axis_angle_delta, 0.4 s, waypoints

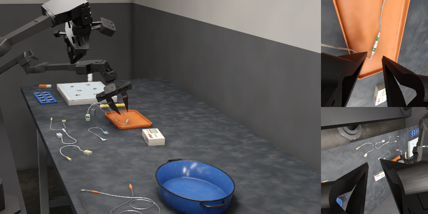R 359 -269 356, -2 53 -84, 0 85 53, 24. L 633 142 55, 38 -7 -92, 88 -26 39, 30. Camera 66 -1883 649, 33 91 -26, 94 -33 2

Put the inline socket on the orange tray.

right position: 0.0 0.0 0.0; rotation: 0.75 -0.55 0.37 0.1; gripper: 2.4
left position: -4.4 2.0 5.6; rotation: -0.40 -0.91 -0.12 0.6
